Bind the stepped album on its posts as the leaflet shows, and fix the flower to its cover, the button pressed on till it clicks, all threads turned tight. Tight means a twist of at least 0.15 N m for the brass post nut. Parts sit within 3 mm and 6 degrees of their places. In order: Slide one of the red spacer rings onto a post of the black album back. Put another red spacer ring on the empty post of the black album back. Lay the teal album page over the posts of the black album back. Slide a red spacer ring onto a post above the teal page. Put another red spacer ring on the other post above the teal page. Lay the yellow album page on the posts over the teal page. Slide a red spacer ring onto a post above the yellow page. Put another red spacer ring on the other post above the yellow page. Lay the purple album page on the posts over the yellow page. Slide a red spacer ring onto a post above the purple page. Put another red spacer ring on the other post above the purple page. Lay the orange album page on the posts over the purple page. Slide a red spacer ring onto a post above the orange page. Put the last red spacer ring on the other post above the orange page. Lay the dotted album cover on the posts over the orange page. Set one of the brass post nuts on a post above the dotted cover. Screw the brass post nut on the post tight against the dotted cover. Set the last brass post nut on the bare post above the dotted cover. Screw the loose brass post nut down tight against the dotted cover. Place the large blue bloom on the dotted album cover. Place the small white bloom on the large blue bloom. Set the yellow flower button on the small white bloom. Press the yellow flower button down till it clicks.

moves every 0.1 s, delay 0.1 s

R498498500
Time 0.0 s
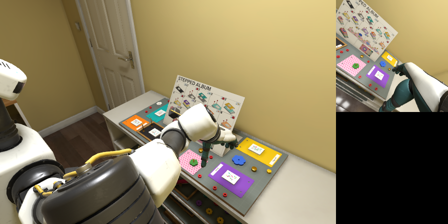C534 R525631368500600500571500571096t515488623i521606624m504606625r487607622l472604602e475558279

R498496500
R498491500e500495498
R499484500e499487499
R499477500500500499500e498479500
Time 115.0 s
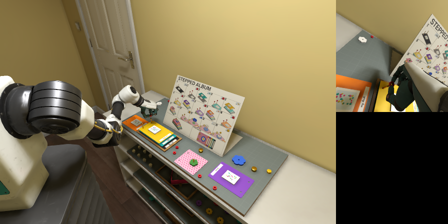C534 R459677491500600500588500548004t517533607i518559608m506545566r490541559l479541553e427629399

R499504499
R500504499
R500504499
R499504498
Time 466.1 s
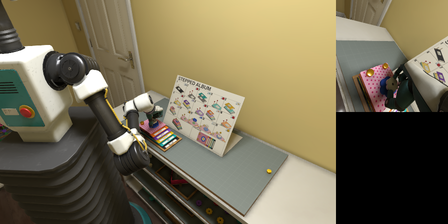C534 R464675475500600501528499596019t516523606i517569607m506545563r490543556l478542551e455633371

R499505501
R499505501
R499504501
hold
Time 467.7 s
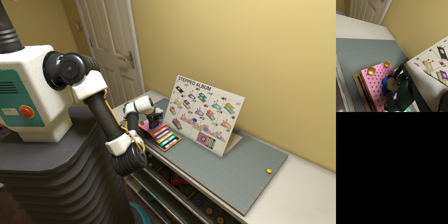C534 R464677474500600501528499596027t515518606i516575607m506545563r490543556l478542551e453634371

R499485501t501500500m500499507r500498504l501497503
R499489501m500498507r500499503l501498505
R499494501m500500507r500499506
Rm500500505l500500502
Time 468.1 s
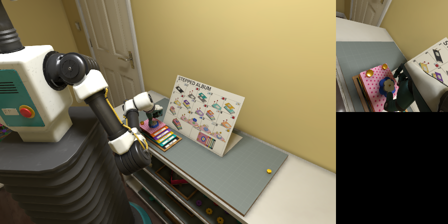C534 R463672475500600501528499596026t516518606i516575607m506544569r490541559l479539554e456633371

Rr500499505l500501503
Rr500500502
Rr500500502l500500502
Rl500500501 B497498499
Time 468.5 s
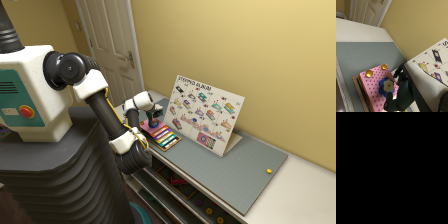C534 R464672475500600501528499596026t516518606i516575607m506543574r490540565l478540557e457632371

B492495496
Rl501500501 B487490493
B482486491
B477483489
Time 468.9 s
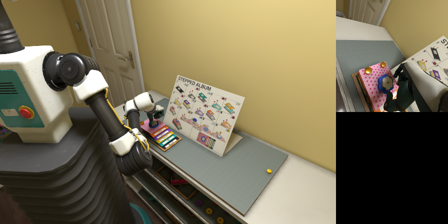C534 R467672470500600500529500596026t516518606i516575607m506543574r490540566l479540559e460632364

Rl500499501 B473481487
R498498499500500500500 B471478486
B467476484
B465474483
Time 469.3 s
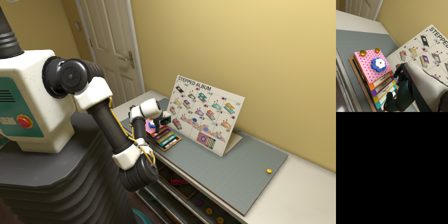C534 R475672455500600500532500595026t516518606i516575607m506543574r490540566l479539560e464632352

B464473482
B464474482
B464474482
B466475483
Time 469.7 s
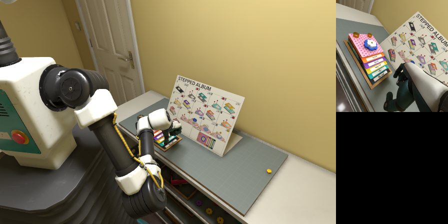C534 R489672430500600500538500593026t516518606i516575607m506543574r490540566l479539560e471632325

B468476484
B470478485
B474481487
B478484489
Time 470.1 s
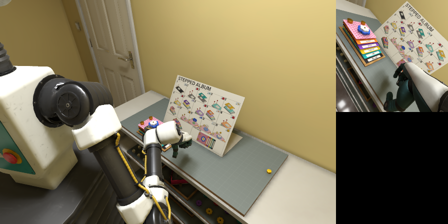C534 R497672412500600501542500591026t516518606i516575607m506543574r490540566l479539560e475633311

B483488492
B488491494
B494495497
hold
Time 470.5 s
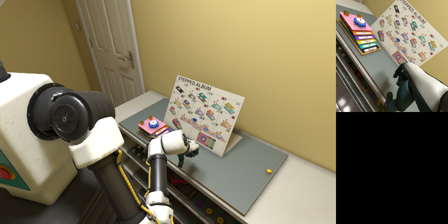C534 R502672400500600501544499590026t516518606i516575607m506543574r490540566l479539560e477633300

hold
hold
hold
hold
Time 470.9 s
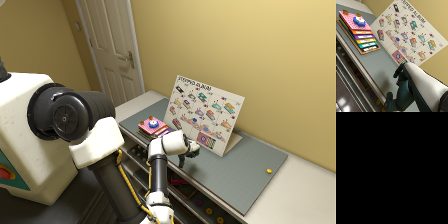C534 R502672400500600500544500590026t516518606i516575607m506543574r490540566l479539560e477633300

hold
hold
hold
hold
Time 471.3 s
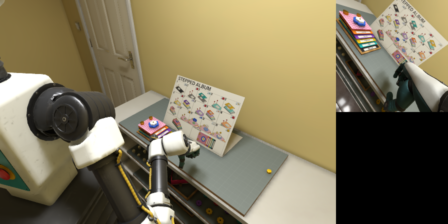C534 R502672400500600500544500590026t516518606i516575607m506543574r490540566l479539560e477632299

R506500501t501505500i501495500
R516501501
R528503501i501495500
R539504501500501500500t500502500i500497500
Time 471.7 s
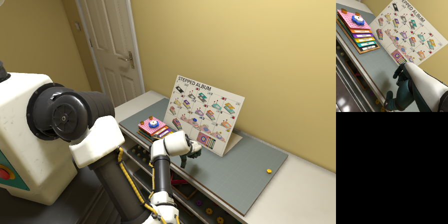C534 R505672400500600500544500590021t517521607i517571607m506543574r490540566l479539560e483629298

R549506501500502500500
R557507501500502500500t500503500
R562507501500502500500t500502499i501497499l500500499
R563506500500502499500t500502500i500500501l501500500
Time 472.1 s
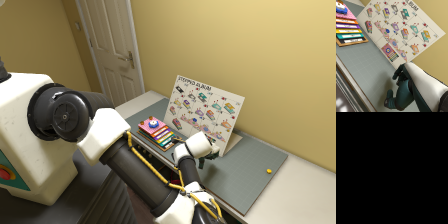C534 R525675399500600500546500589017t517524607i517569607m506543574r490540566l479539560e505610298

R563506500500503499500t500503499i500496499m500500499r500500499l500500499
R564507500500503499500t500500501i499501500m500500501r500499500l501500500
R564507501t500499500r500500501
R563507500500502499500r500500501l500500501
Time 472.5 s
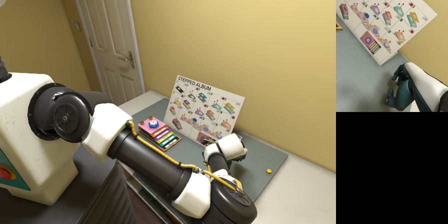C534 R556679397500600500550500587014t517526606i517567607m506543574r490540566l479539559e514605307

R560506500500502499500
R554506500500502499500
R545505501
R536504500499501500500
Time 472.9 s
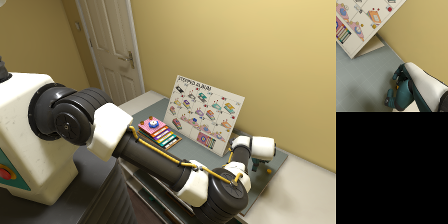C534 R581682396500600501552500585015t517525606i517568607m506543575r490540567l479539560e514611322

R525503500
R516501500
R507500501
R501498500
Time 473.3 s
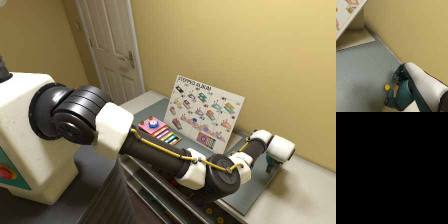C534 R591684396499600500552500585015t517525606i517568607m506543575r490540567l479539560e515613333

hold
hold
hold
hold
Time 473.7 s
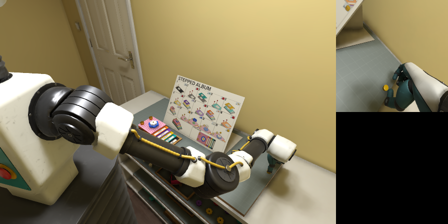C534 R592684396500600500552500585015t517525606i517568607m506543575r490540567l479539560e515613333

hold
R497497499
hold
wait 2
R500503499
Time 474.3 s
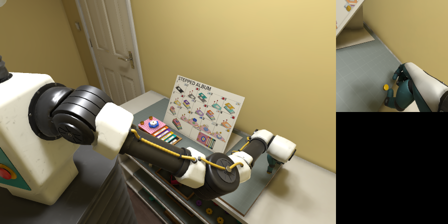C534 R591684395500600500552500585015t517525606i517568607m506543575r490540567l479539560e515613332

R501509499
R500516500
R500518500
R499516500
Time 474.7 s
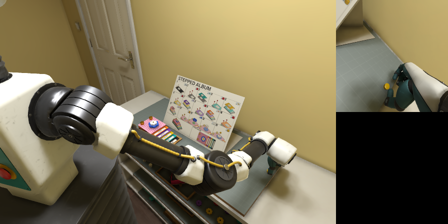C534 R592689395500600500552500585015t517525606i517568607m506543575r490540567l479539560e514615339

R498511500
R497507499500500499500
R497504499
hold
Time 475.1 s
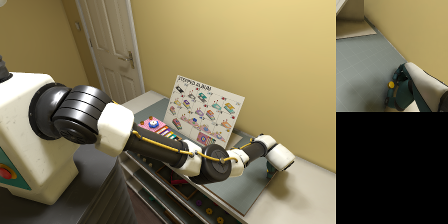C534 R592694395500600500552500585015t517525606i517568607m506543575r490540567l479539560e513615343

hold
Ri500501501
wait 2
Rt501505500i500496501
hold
Ri501495500
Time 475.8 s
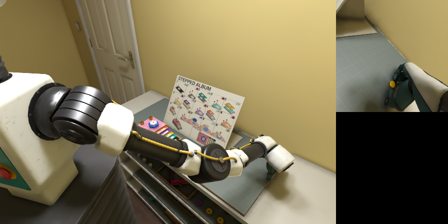C534 R592695395500600500552500585014t517526606i517567607m506543575r490540567l479539560e513615344

Rt500502500i501495500
Ri501495500
Rt500497500i500495500
Ri500495500
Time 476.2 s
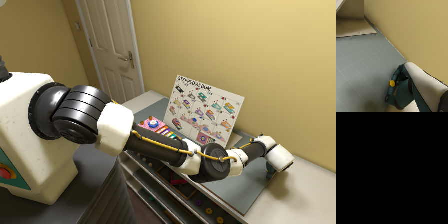C534 R592695395500600500552500585007t517530606i518562608m506543575r490540567l479539560e513615344

Rt500501500i500499500r500500499
Rt500505499i500498499m500500498r500500498l500500498
Rt501508498i501496498m500500497r500500497l501500497
Ri501495497m500500497r500500497
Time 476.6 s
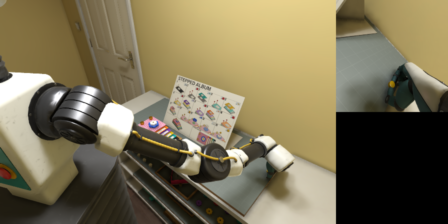C534 R592695395500600500552500585007t517530606i518560607m506543574r490540566l478539560e513615344

Ri501494497m500500497r500500497l501501497
Rt500505498m500500497r500500497
Ri501494498m500500497r500500497l501500498
Rm500500497r500500497l500500498
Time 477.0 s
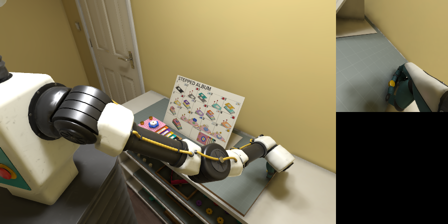C534 R592695395500600500552500585005t518532606i518560607m507544570r490540562l479540556e513615344

R498496499m500500497l500500498
R498490499m500500497r500501497l500500498
R498481499t500503499i501494498m500500497l500501498
R498467500t500501499i501496498
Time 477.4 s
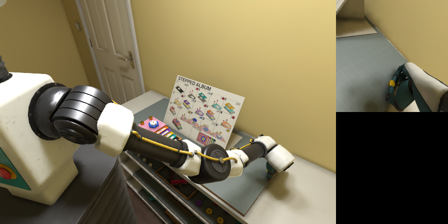C534 R592694395500600500553500585004t518532606i518560608m507544566r490540559l479540553e513615343

R495457501m500501499r499502500
R486451507501499500500i501497499m500501501l500500501
R474452513501496500500i501496498
R460460521500490500500t500502499i501495498
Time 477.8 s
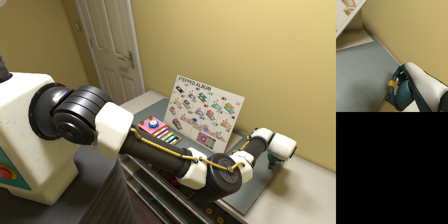C534 R591679396501600500552500585005t518532606i518560608m507544565r490542558l478541552e516611328

R449470528500485501500t500503498i500494497m500500499r500500499l500501499
R443479532500482501500m500500498
R442485533500480501500t500504498i501493497r500501498
R441489534500478501500
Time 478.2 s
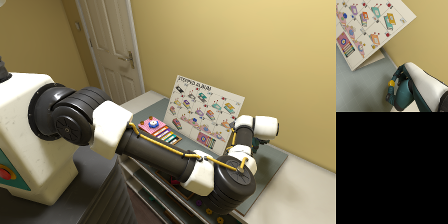C534 R572666407501600500535500594005t518532606i518560608m507545564r490542557l478541552e519604319

R441491534500476501500l500500499
R441493534501474500500m500500499
R441494533501474500500i501494497
R441495533500474501500t500502499i501496498
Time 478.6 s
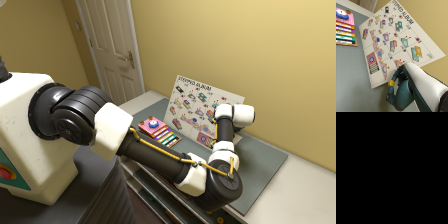C534 R549663422501600500502500600005t518532606i518560608m507545563r490543556l478541551e514614326

R441496533500473501500t500501499i501497498m500500502r500499501l501500501
R441497534500473500500m500500503r500499502l501500502
R441497533500473500500l501499502
R442498532500475500500i500496499r500500502
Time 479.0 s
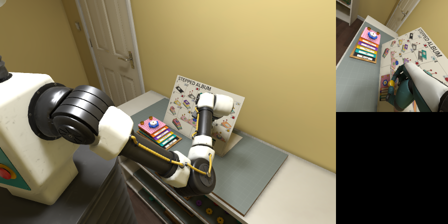C534 R525662437500600501464500593005t518532606i518560608m507545564r490542557l478541552e502627344

R441498533500475500500m500499501
R441499532500477500500l500500501
R441499532500478500500
R442500532500480500500
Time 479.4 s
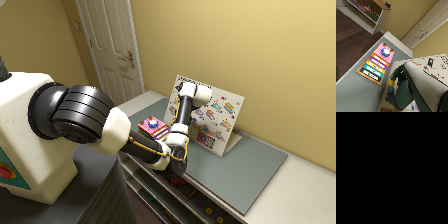C534 R501662452500600501434500575005t518532606i518560608m507544566r490542559l478540553e484632367

R441500532500482500500
R444502530500487500500
R448503527500492500500
R457506523
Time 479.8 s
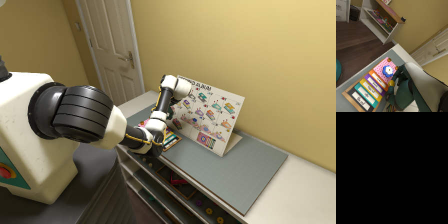C534 R475663468500600500416500554005t518532606i518560608m507544566r490542559l478541554e463628389

R466509518
R479513511
R489512505
R496507501
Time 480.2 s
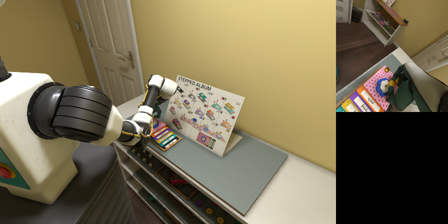C534 R463668475500600500415500553005t518532606i518560608m507544566r490542559l478541554e456625393

R498502499
hold
hold
hold
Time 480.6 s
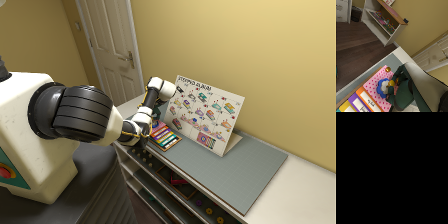C534 R463669475500600500415500553005t518532606i518560608m507544566r490542559l478541554e456626392

R499499500
R499501500500499500500
R500503500
R500503500
R499503500500500499500
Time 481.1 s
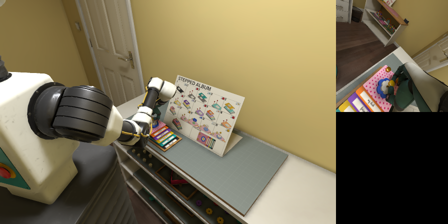C534 R463670475500600500415500552005t518532606i518560608m507544566r490542559l478541554e456625393

R499503500
R499504500
R499504500
R499504499
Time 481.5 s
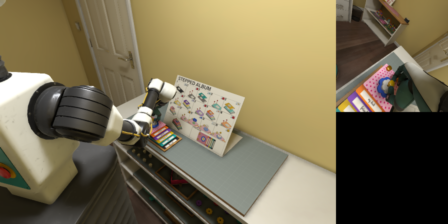C534 R463673476500600500415500552005t518532606i518560608m507544566r490542559l478541554e456625393

R499503499
R499503499
R499503499
R499503499
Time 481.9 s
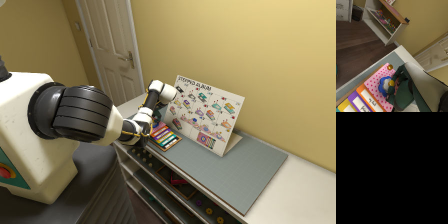C534 R463675476500600500415500552005t518532606i518560608m507544566r490542559l478541554e456625393

hold
Rt499501500i501496498r500499500
Ri501495497
Rt499502499m500501499r500500499l501500499
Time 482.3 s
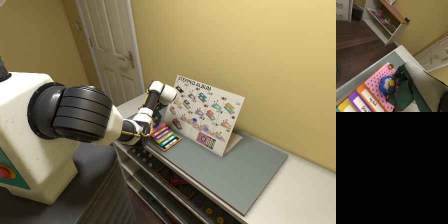C534 R463675476500600500415500552005t518532606i518560608m507544566r490542559l478541554e456625393

Rt500502499i501496498
Rt500501500i500499500m500500499l500500499
R499498499t500499500i500501500m500499501r500500501l499500501
Rt500496501i499503500
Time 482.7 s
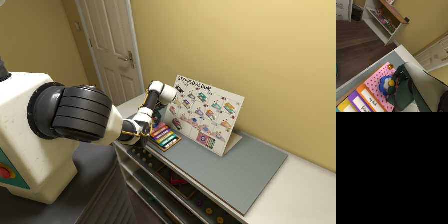C534 R464675476500600500415500552005t517532607i518560607m507544565r490542558l478541553e456625393

Rt500494500i499505500l500500501
Rt500494501i499506500m500500504r500500502l501500502
Rt500498499m500500506
Ri500502500m500500506r500500502
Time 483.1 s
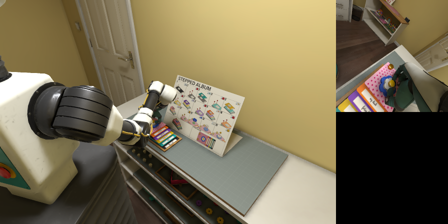C534 R464675476500600500415500552013t517526607i517565607m507543567r490542560l478540554e456625393

Rr500500502l500500502
R498495500t500501500m500500502r500500502
R498490500r500500502
R502487497r500500502l500500502
